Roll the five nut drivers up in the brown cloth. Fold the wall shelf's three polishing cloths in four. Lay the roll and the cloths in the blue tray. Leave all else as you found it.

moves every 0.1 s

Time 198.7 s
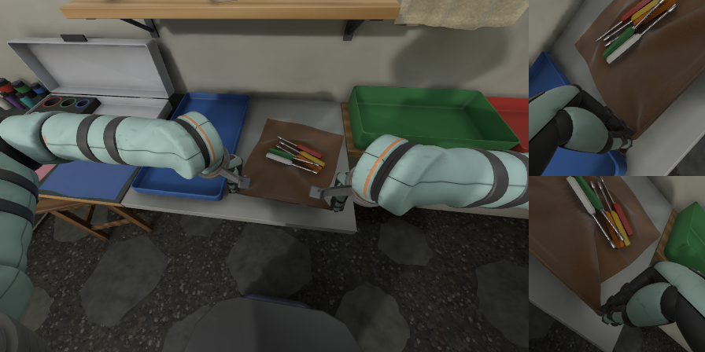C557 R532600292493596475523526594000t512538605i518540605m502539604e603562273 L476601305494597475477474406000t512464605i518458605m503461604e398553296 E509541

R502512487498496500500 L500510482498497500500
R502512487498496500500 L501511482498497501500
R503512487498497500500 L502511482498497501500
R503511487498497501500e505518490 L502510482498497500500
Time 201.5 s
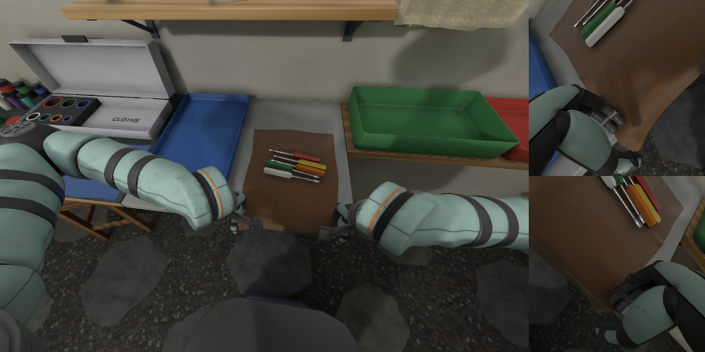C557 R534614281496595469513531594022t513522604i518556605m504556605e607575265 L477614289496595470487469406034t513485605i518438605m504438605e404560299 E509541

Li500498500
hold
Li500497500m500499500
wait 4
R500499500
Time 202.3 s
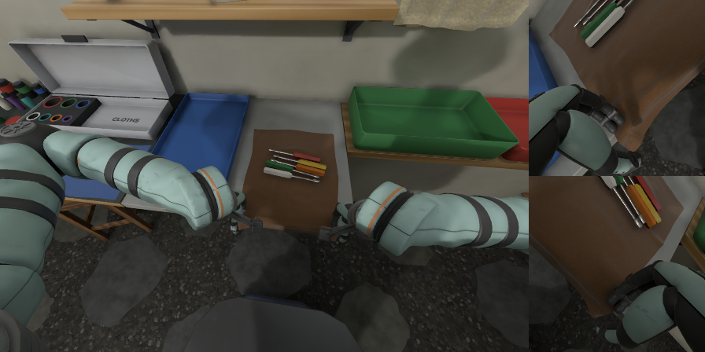C557 R534614281496595469513531594020t513523604i518556605m504556605e607575265 L477614289496595470487469406035t513484605i518437605m504437605e404560299 E509541

Li500498501
R499498500
hold
hold
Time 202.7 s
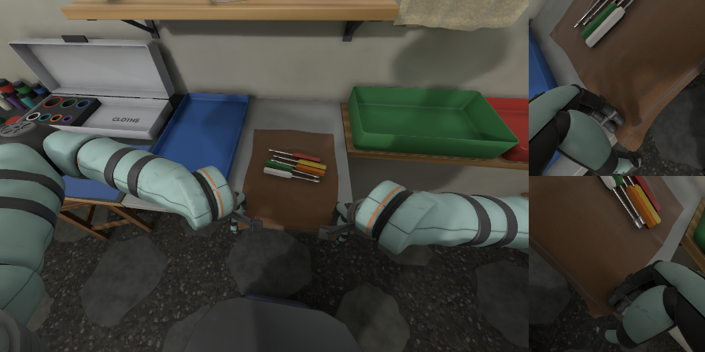C557 R534614282496595469513531594020t513523604i518556605m504556605e606575265 L477614290496595470487469406035t513484605i518438606m504437605e404560299 E509541

R500499499
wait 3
R500493501499500500500 L500495500e499501500
R501488503498500501500 L501489501e500497501
R501483506497500501500 L502484503i500501500
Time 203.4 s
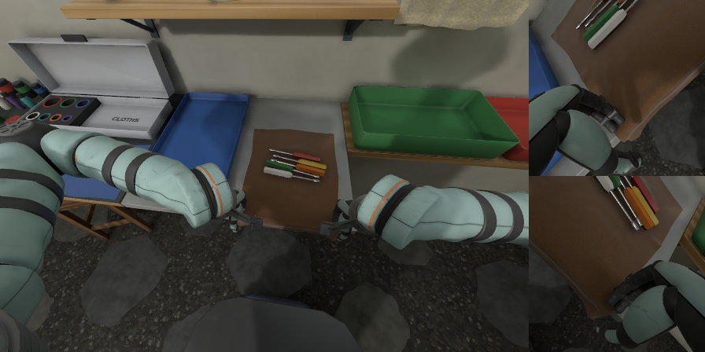C557 R535611282495594467513533593020t513523604i518556605m504556605e607573265 L477611290496595470487469406036t513484605i518436606m504437605e404559299 E509541

R502480508496499501500 L502481505
R504482512499500500500 L504483507501501500500
R506485515502500499500e502495500 L506486509502501499500
R508487519504500499500 L509489511504502499500
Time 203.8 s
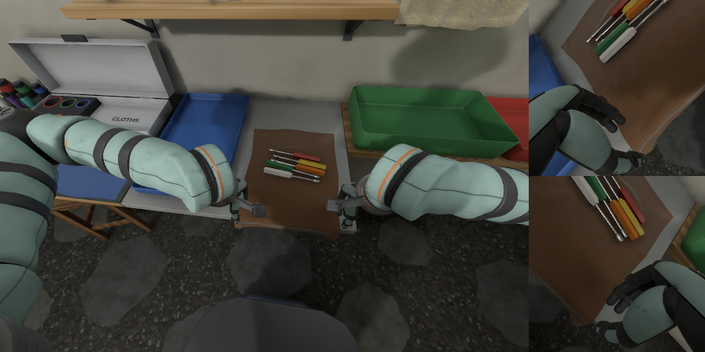C557 R536605287495594465513535593020t513523604i518556605m504556605e608567267 L479605293496595471486470406035t513484605i518437606m504437605e405553300 E509541

R509488521505500500500 L512491513506502499500
R510490523506500500500 L515493514506502499500
R511491525506500499500 L517493515506502499500m500501500
R511492526505500499500e499508498 L519494516506501499500
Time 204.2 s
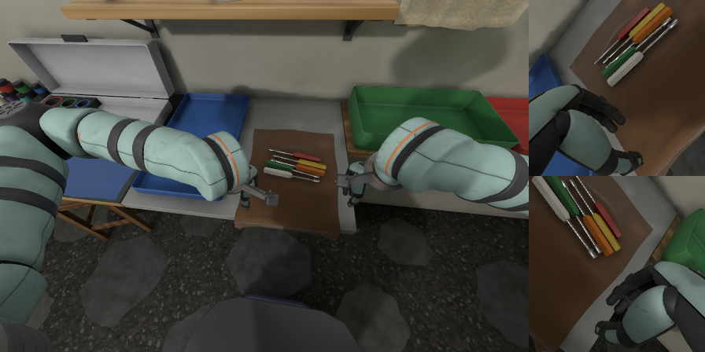C557 R541600299496596473513527595020t513523604i518556605m504556605e609567265 L486602300496598479483479404035t513484605i518437606m504437605e410553302 E509541

R511493526506500499500e498511498 L519495517507501498500
R510493525506500499500e498510499 L519496517507502498500
R509494523507500499500e497510500 L518497516506502499500
R508494523507500499500e496511500 L516498516505502499500
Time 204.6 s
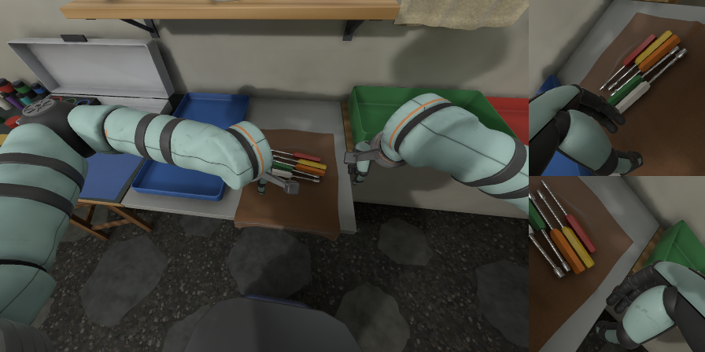C557 R546597311497598481513519597020t513523604i518556605m504556605e608571265 L494601308497599488480488403035t513484605i518437606m504438605e417555305 E509541

R508494524508500499500 L515500515505502498500
R507495524508500499500 L515503515505502498500
R507496523508500499500 L514506514505502499500
R507496522507500498500 L512507513504501499500
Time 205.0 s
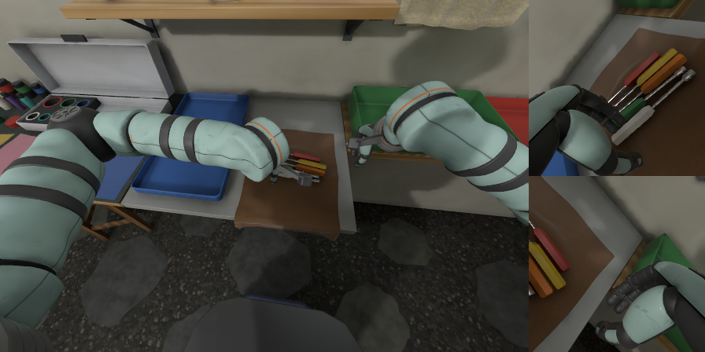C557 R549596322499600492513508599020t513523604i518556605m504556605e607575265 L501603316499600495477495403035t513484605i518437606m504438605e422559306 E509541

R505497520506500499500 L511508512503501499500
R503497515505500499500 L509507509503501499500
R503498510504500499500 L506504506
R501498505
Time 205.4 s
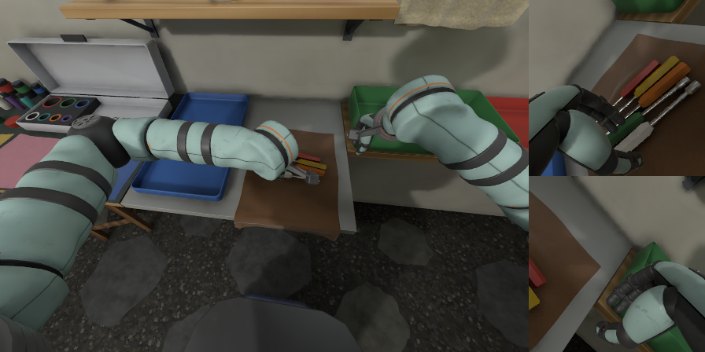C557 R551595329500600498513502599020t513523604i518556605m504556605e605577265 L505606320499600499476499403035t513484605i518437606m504438605e425563305 E509541

hold
R499498499501500500500
R499498498 L499499499
hold
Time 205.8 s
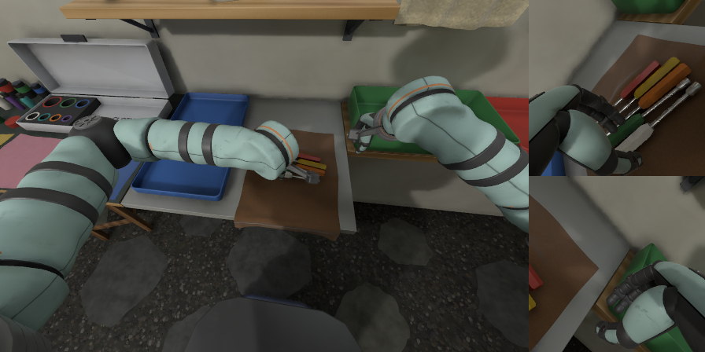C557 R552595331500600500513500599020t513523604i518556605m504556605e605577265 L505606321500600499476499403035t513484605i518437606m504438605e425563306 E509541

hold
hold
L500500499501500500500
L500502499
L499503499
